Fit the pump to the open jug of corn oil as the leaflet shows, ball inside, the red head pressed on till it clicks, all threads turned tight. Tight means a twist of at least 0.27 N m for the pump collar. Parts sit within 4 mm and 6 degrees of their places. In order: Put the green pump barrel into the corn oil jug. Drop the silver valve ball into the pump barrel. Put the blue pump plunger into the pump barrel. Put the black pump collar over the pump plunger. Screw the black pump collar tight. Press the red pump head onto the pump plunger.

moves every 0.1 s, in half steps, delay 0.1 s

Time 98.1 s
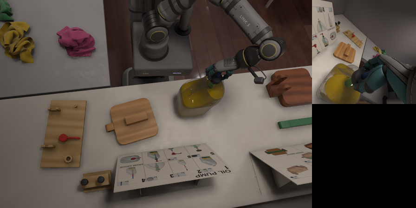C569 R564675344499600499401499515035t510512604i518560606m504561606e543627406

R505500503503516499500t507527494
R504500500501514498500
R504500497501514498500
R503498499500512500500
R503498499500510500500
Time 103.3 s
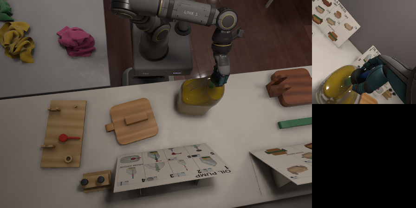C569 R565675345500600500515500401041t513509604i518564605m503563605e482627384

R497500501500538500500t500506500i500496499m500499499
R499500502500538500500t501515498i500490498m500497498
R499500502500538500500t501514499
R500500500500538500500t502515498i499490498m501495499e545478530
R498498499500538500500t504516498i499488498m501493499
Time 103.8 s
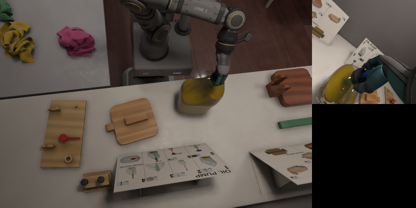C569 R565675345500600500486500401037t511512604i518562605m503562605e489622388

R498498499500538500500t505519497i499487497m500492498
R498498499500538500500t508522495i499485496m500491497
R498498499500496500500t509525495i498484496m500490497
Rt511525495
Rt512525495
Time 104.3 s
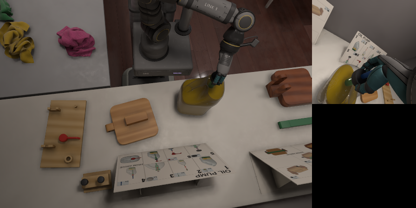C569 R566675345500600500465500406036t507512604i519561605m504562605e497619393

hold
hold
R498500499500508500500t510527493i498483495
R498500499500514500500
R498500499500518500500
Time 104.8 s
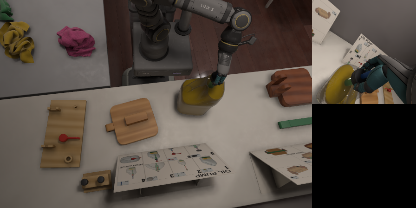C569 R566675345500600500473500404036t511512604i518561605m504561605e494620391

R498498499500520500500
hold
hold
Rt512526493m499490497
hold
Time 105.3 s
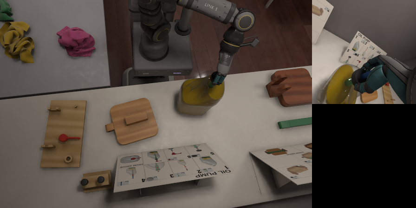C569 R566675345500600500464500407036t509512604i518561605m504562605e497619392

hold
Rt507514498i499491498m500495498
Rt499500500i500500501m501500500
Rt500499500i500501500m501501500
Rt500499500i500502500m500502500
Rt501499500i500502499m500502500
Rt501498500i500503500m500503500
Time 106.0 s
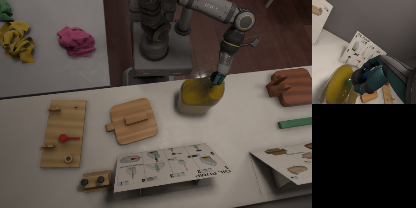C569 R566675345500600500464500407040t509510604i519563606m504564605e497619392

Rt502493500i499509500m500508500
R498500499t502495500i499509500
Rt502497500i499506500
Rt502501500
R498486499
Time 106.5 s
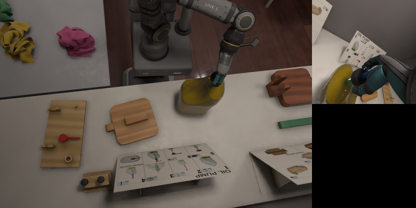C569 R565675345500600500463500407054t511505604i518572605m504572605e498619393

R498462499
R498434499
R498416499
R489412492
R472422480
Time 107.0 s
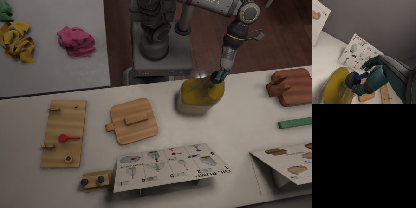C569 R565665345500600500463500407053t512506604i518572606m504572605e497619392

R442438461500502500500
R407456440e433522484
R376472423e413532484
R356486417500502500500
R347496416
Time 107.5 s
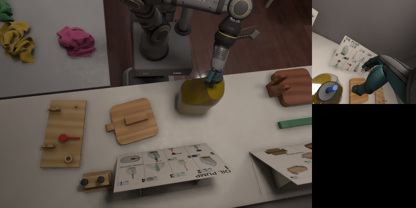C569 R551654335500600500463500407053t512506604i518572606m504572605e488622389

R345506417500502500500
R343512421
R341518424
R339522428499502502500
R339528432499502502500
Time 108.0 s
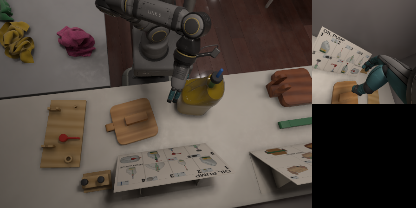C569 R519655319501600500462500408053t512506604i518572606m504572605e469632390

R340534435
R339538439500502500500e446554520
R339542444e450554516
R339546448500502500500e455556516
R338552454499502502500e459554516
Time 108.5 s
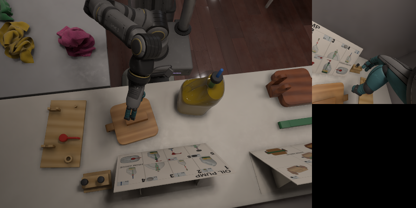C569 R487662307501600500461501408053t512506604i518572606m504572605e457643394

R338558459e465552515
R339564464499502502500e467554514
R342572468e470554509
R345578474e473556508
R349584481499502502500e474558506
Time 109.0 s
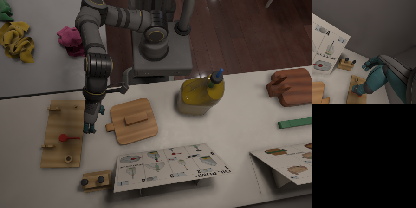C569 R455675300501600500460501408053t512506604i518572606m504572605e450654397

R354592488e477558505
R358600493499504502500e479558505
R366612499e481564506
R374620506e483566506
R387632511e484572507
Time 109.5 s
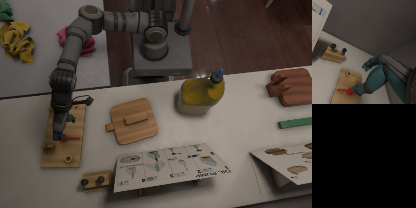C569 R429692298500600500459500409053t512506604i518572606m504572605e445665398

R403640515e487572507
R422642517e491568509
R444636515e492564510
R464618512e496554507
R481596506e500546504
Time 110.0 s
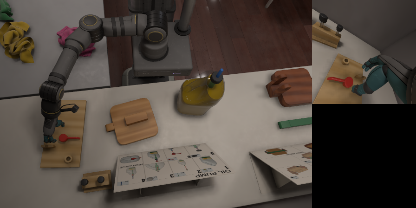C569 R409721301500600500458500409053t512506604i518572606m504572605e443679399

R492566502
R498536499
hold
hold
hold
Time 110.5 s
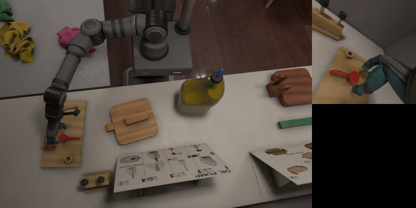C569 R407732302500600500458500409053t512506604i518572606m504572605e443686400

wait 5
R503498499
hold
hold
hold
R502516492
R503532486501500498500
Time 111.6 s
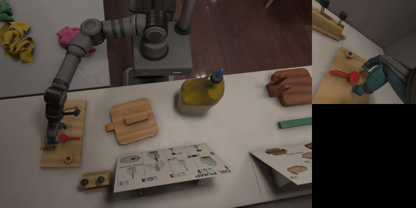C569 R407732302500600500458500409053t512506604i518572606m504572605e443686400

R505548487
R502548492
R502536496
hold
hold
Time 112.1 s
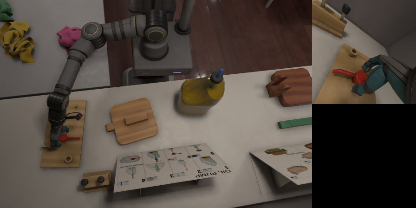C569 R407740300501600500458501409053t512506604i518572606m504572605e443688398

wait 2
Rt500504500i500498500m500497500
Rt500506500i500496500m500495500
hold
Rt500505500i500496500m500495500
Rt500504500i500495500m500495500
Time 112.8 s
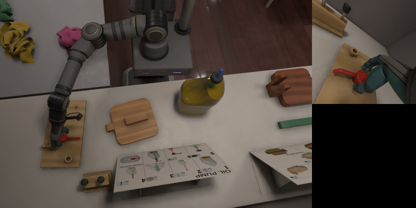C569 R408741300501600500458501409044t512511604i518569606m504568605e443689398

Rt500504500i500495500m500495500
Rt500504500i500495500m500495500
Rt500504500i500494500m500495500
Ri500494500m499495500
Rt500499500i500494500m499500500
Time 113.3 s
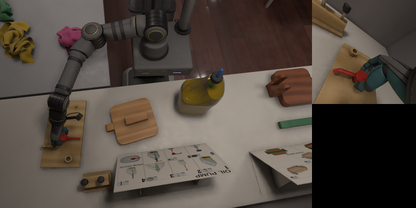C569 R408741300501600500458501409032t513516604i518561606m504561606e443689398

Rt501500500i500498500m500499500
Rt501511498i500493498m500496498
Rt502521495i500488496m501492497
hold
R500496500i499488496
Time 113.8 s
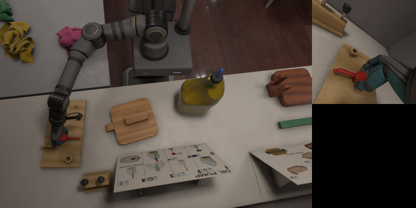C569 R408741300501600500458501409029t513517604i518558605m504560605e443689398

R500474500i499488497m500493498
R503444499e498484504
R506404497t501519495
R515374494
R530350491e500434496
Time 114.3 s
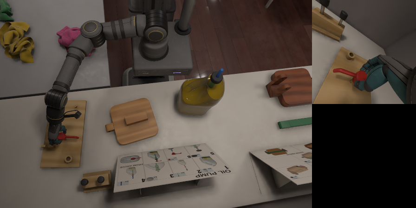C569 R408731300501600500458500409028t513518604i518558605m503560605e443686398

R548340488500502500500e505426496
R568340485e509424491
R583344486t501521494i499487496m500492498e512422486
R601354487500502500500t501524493i499485495m500491497e516426488
R612362491t502526492i499483495m501490497
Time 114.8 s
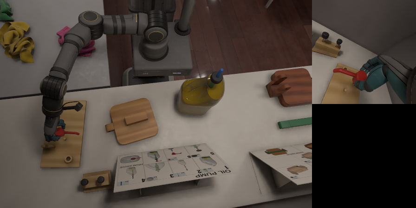C569 R419701297500600500457500410028t513518604i518558605m503560605e444672397

R625372496500504500500
R633380502e525430491
R641390509501504498500e528434490
R645398514e529438489
R649406520501502498500e534438489
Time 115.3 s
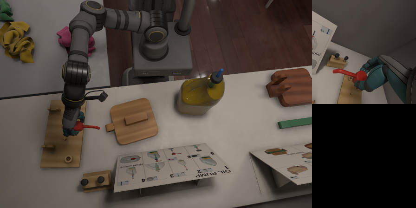C569 R444676297500600499455500411028t513518604i518557605m504559605e448657395

R653412525500502500500e536438488
R655422533e539442487
R660428538501504498500e543442487
R661436543e546444487
R661440547501504498500e552444485
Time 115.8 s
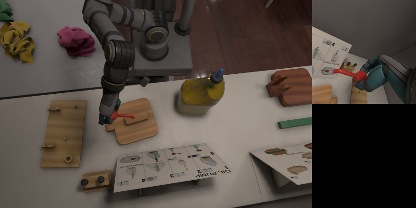C569 R475659303501600499453500412028t513518604i518557605m504559605e455645394

R660446554e554446484
R660452558500502500500e560446483
R660458563500502500500e564448483
R660462565
R660468570501502498500
